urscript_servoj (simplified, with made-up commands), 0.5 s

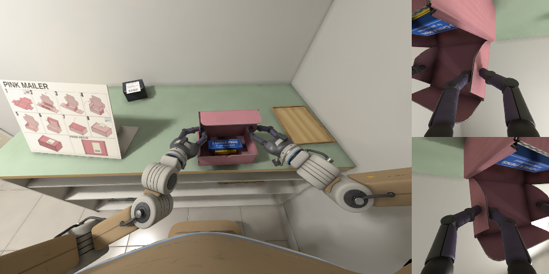R joints 65 58 -120 133 55 -38 -46, 448 -198 141, 89 39 -24, -41 91 0, 0, tips 0 -5 143, 0 7 147. L joints 17 9 -65 120 49 -46 -99, 446 12 141, 89 -39 -24, 40 92 0, 0, tips 0 4 144, 0 -8 147. Torso joints 461. Base. Head -2 51. Camera 98 -4 524, 63 -2 -78, -3 -100 0
right: servoj([1.1430, 1.0102, -2.0984, 2.3173, 0.9550, -0.6676, -0.8034])
right: rq_move(255)
right: set_thumb([0.000, -0.005, 0.143])
right: set_index([0.000, 0.007, 0.147])
left: servoj([0.2886, 0.1486, -1.1267, 2.0877, 0.8570, -0.7943, -1.7293])
left: rq_move(255)
left: set_thumb([0.000, 0.004, 0.144])
left: set_index([0.000, -0.008, 0.147])
set_torso([0.461])
set_base([0.000, 0.000, 0.0000])
set_head([-0.0313, 0.8865])

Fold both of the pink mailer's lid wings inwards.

right: servoj([0.9253, 0.9447, -2.1074, 2.2101, 1.1617, -0.4600, -0.9538])
right: set_thumb([0.000, 0.012, 0.134])
right: set_index([0.000, -0.025, 0.126])
left: servoj([0.1977, 0.2182, -1.1917, 2.0133, 0.8259, -0.5547, -1.6249])
left: set_thumb([0.000, -0.015, 0.133])
left: set_index([0.000, 0.026, 0.125])
set_base([0.000, 0.000, -0.0003])
